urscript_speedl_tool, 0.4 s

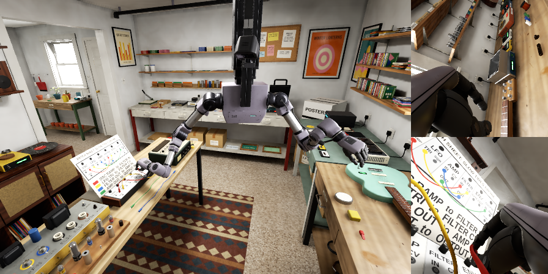R -512 756 1253, -55 70 46, -59 -71 38, 0, tips 12 38 124, 21 55 126, 5 45 64, -12 43 57, -28 40 51. L 724 509 836, 50 86 -14, -21 27 94, 7, tips 15 -31 124, 22 -62 126, 5 -44 74, -11 -40 66, -27 -38 60. Base. Camera 1678, -1 38 92, 100 3 0

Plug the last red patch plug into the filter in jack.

speedl(in_tool([0.067, -0.056, -0.066, -0.02, 0.11, -0.09]), a=5) # right
rq_move(254) # right
set_thumb([0.000, 0.000, 0.000]) # right
set_index([0.000, 0.000, 0.000]) # right
set_middle([0.000, 0.000, 0.000]) # right
set_ring([0.000, 0.000, 0.000]) # right
set_little([0.000, 0.000, 0.000]) # right
speedl(in_tool([0.000, 0.000, 0.000, 0.00, 0.00, 0.00]), a=5) # left
rq_move(238) # left
set_thumb([0.000, 0.000, 0.000]) # left
set_index([0.000, 0.000, 0.000]) # left
set_middle([0.000, 0.000, 0.000]) # left
set_ring([0.000, 0.000, 0.000]) # left
set_little([0.000, 0.000, 0.000]) # left
set_base([-0.007, -0.014, -0.134])
